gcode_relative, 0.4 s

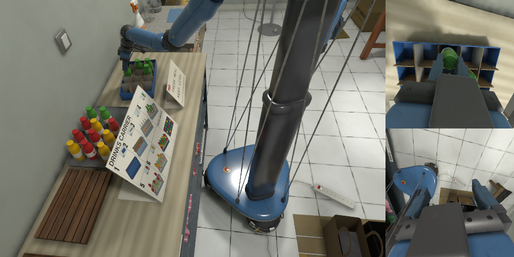R 321 -495 975, 0 0 -100, 0 -100 0, 94. L 542 620 922, 11 31 -95, 94 -34 0, 29. Base. Camera -736 491 1761, 64 -11 -76, -25 -96 -7

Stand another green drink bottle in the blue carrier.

T2 G91 G1 X-0.2 Y-0.1 Z-3.1 A0.0 B0.0 C0.0 S44.1
